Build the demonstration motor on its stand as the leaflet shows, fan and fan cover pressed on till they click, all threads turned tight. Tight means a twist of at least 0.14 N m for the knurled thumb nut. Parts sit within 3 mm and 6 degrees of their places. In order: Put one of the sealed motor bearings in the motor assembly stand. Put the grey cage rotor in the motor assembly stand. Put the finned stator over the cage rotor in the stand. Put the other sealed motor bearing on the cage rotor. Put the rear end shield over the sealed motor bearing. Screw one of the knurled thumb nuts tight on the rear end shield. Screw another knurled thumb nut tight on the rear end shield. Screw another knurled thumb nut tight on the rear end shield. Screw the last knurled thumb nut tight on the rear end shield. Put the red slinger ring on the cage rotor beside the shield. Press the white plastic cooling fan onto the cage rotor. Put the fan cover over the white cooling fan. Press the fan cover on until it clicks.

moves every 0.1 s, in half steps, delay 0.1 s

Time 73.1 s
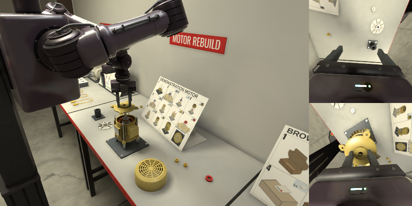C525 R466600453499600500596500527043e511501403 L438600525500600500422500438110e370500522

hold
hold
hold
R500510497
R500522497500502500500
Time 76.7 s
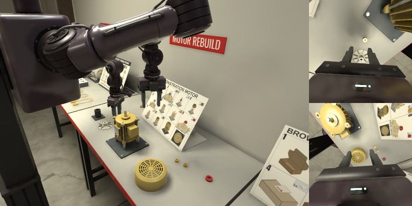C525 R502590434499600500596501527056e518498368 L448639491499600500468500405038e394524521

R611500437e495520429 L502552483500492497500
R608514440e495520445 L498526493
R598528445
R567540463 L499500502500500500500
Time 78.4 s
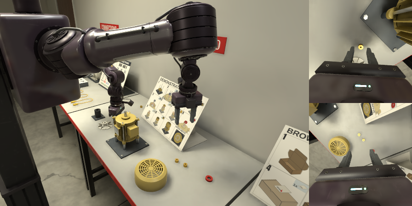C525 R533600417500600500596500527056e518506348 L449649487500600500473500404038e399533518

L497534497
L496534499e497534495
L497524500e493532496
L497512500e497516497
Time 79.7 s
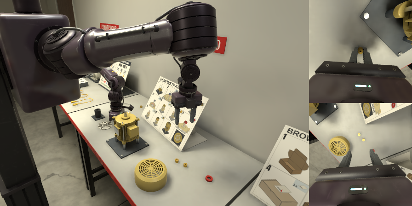C525 R533600417500600500596500527056e518506348 L449656487500600500473500404016e399540517

hold
L498472499
L498442499
L503412497500496500500e491452513
L507392492500492500500e491440513
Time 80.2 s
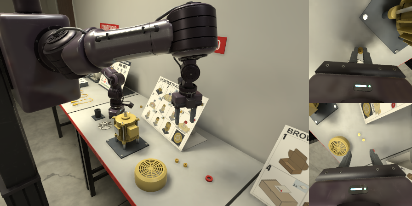C525 R533600417500600500596500527056e518506348 L449650487500600500473500404015e397536518

L512382486500488500500e495440509
L520384477500484500500e507446501
Re502500507 L534392464500472500500e529454488
L549404450499462502500e555450474
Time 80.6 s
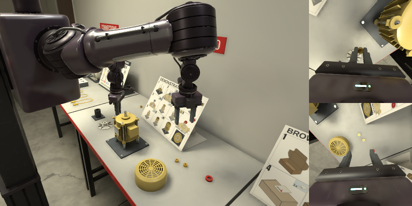C525 R533600417500600500596500527056e518506348 L452625484501600500482500402015e396524520

L557426441499456502500e570442460
L560452441500454500500e575454451
L545484454500464500500e553484464
L526504473500478500500e537506476
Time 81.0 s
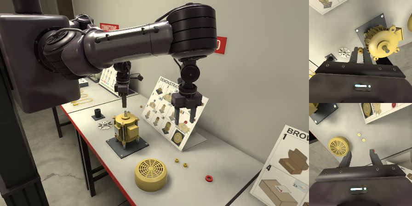C525 R533600416500600500596500527056e518506348 L464609472500600500514500401015e409513512

L506512490500490500500
L498504499498496499500
hold
hold
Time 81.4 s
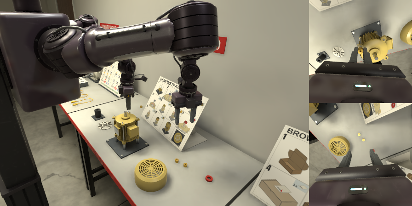C525 R533600417500600500596500527056e518505348 L468610468500600500525500403015e414514510

hold
L498498499
L498500499500490500500
L497504500500472500500
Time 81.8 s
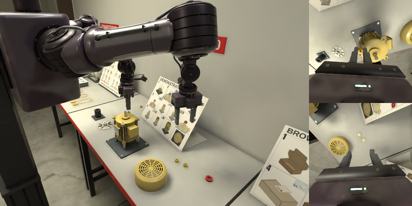C525 R533600416500600500596500527056e518505348 L468610468500600500525500403015e414514510

L497510500501468498500
L498516499501478498500
L497518497500490500500
L496514499500496500500
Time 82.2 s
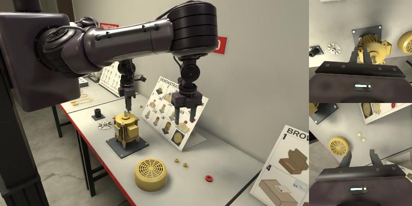C525 R533600417500600500596500527056e518505348 L469613468500600500543500410015e414517510

L497508500
hold
hold
L497500497500550500500e507486492
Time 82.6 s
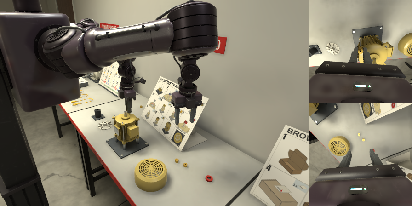C525 R533600417500600500596500527056e518505348 L468615468500600500545500410015e415518509

L498500499500598500500
L498500499500614500500e509472489
L498500499500616500500
L498500499499616502500e512466484
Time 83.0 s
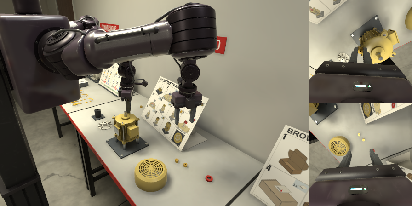C525 R533599417500600500596500527056e518506348 L468615468500600501488501401015e416513508

L498500499499616502500
L498500499500616500500e511466481
L498500499500616500500
L498500499500618500500
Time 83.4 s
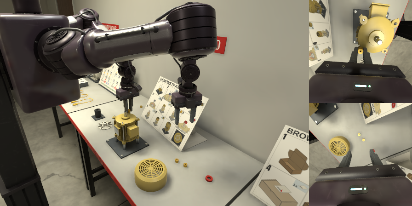C525 R533600417500600500596500527056e518506348 L469615468500600501415500447015e418506505

L498500499500616500500e511464475
L498500499500616500500
L498500499500616500500
L498500499500616500500
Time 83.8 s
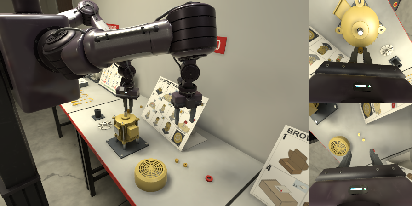C525 R533600417500600500596500527056e518506348 L469615468500600501405500532015e420498500

L498500499500614500500e508488485
L498500499500614500500e504500495
L498500499500616500500e502506501
L498500499500616500500e504504498
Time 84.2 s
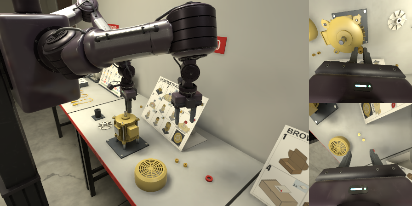C525 R533600417500600500596500527056e518506348 L469615468501600501465500594015e421494497

L498500499500614500500e504504498
L497500497500614500500e502506501
L497500497500616500500e501502498
L497500497500616500500e504502495
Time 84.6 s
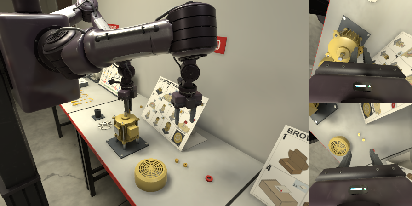C525 R533600417500600500596500527056e518506348 L469615468501600500550499586015e420494497

L497500497500616500500e503510503
L497500497500614500500e503510503
L497500497500614500500e505500494
L497500497500616500500
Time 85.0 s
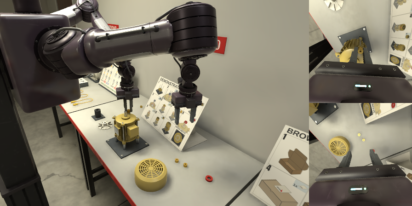C525 R533600417500600500596500527056e518506348 L469615468501600500599499515015e420495497

L497500497502608501510
L497500497502566501500
L497500497500522500500
hold
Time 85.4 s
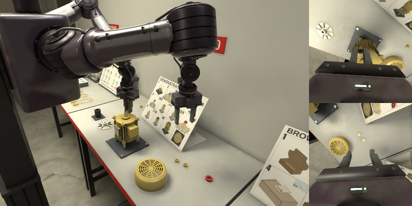C525 R533600416500600500596500527056e518506348 L469615468500600500583500445015e422490493

hold
hold
L496498502500492500500
L496498502500450500500
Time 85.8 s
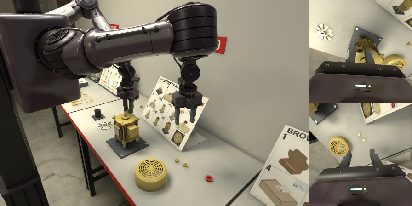C525 R533600416500600500596500527056e518506348 L469615467500600500583500445025e422491493

L497498500500406500500
L497498500500388500500
L499498502500386500500
L497498500501386498500
